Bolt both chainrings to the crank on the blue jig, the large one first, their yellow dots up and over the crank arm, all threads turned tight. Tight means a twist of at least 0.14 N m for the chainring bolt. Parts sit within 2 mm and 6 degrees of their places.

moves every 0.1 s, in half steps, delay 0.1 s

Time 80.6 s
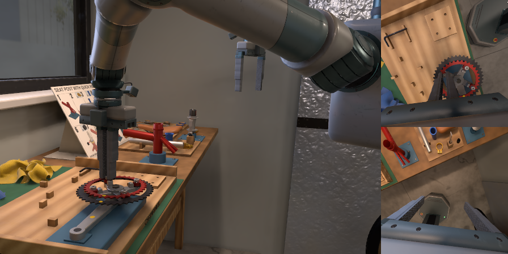C511 R555520562500600500567500574128e626458609 L452568439500600500583500444010e488464370

L503496501500638500500
L503496501500638500500
L503496501500638500500
L503496501500638500500
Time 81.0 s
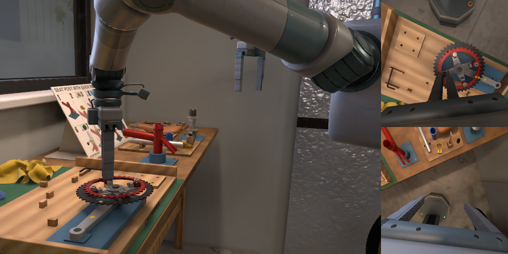C511 R555520562500600500567500574128e626458609 L452568439500600500519500402010e488466369

L503496501500638500500
L503496501500638500500
L503496501500630500510
L503496501500594500500
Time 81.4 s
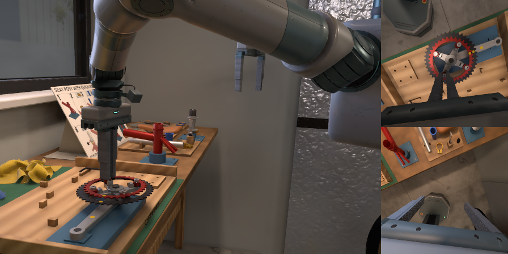C511 R555520563500600500567500574128e626458609 L452568439500600500443500418011e488468369

hold
hold
L504498498500496500500
L504496498500456500500
